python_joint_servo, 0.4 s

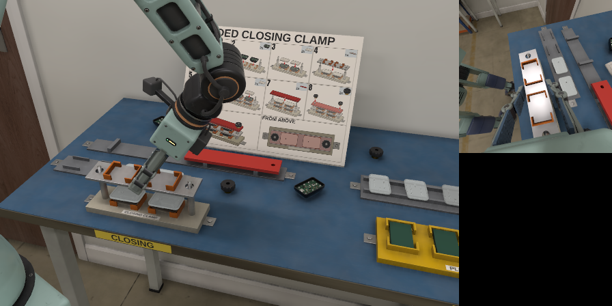R joints 14 22 -3 124 37 60 25, 370 48 96, -13 57 -81, 94 34 9, 51. Torso joints 318. Base. Camera -45 -455 549, 68 50 -54, 59 -81 0
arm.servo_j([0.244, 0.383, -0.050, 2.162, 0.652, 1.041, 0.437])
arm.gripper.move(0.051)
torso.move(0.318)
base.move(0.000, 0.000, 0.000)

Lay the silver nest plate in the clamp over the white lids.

arm.servo_j([0.332, 0.365, -0.023, 2.269, 0.790, 0.950, 0.172])
arm.gripper.move(0.040)
